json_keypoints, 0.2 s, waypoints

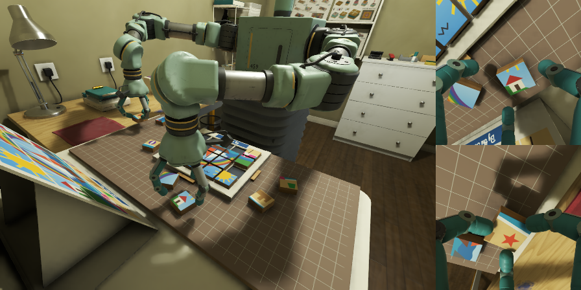R 466 -329 56, 1 -1 -100, -3 -100 1, 44, tips 0 -27 132, 28 14 132, -28 13 132. L 621 101 59, -1 -1 -100, 13 99 -2, 80, tips 0 48 147, 41 -24 146, -41 -24 147. Base. Camera 845 359 377, -68 -52 -52, -63 78 4
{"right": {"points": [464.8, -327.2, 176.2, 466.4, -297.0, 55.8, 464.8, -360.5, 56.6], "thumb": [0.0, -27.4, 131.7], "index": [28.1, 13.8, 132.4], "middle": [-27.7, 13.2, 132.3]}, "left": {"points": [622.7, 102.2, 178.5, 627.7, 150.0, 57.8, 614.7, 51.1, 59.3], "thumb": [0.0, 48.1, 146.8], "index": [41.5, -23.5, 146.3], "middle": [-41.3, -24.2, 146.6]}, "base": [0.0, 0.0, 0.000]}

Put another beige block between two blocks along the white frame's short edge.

{"right": {"points": [433.4, -215.1, 196.7, 433.6, -192.4, 76.4, 432.6, -241.5, 77.1], "thumb": [0.0, -23.1, 129.8], "index": [15.0, 8.9, 126.4], "middle": [-14.7, 10.0, 126.3]}, "left": {"points": [635.7, 108.9, 171.2, 642.0, 157.0, 50.6, 628.2, 57.9, 51.9], "thumb": [0.0, 47.9, 146.8], "index": [41.8, -23.6, 146.4], "middle": [-41.6, -24.5, 146.6]}, "base": [-0.7, 0.4, 0.000]}
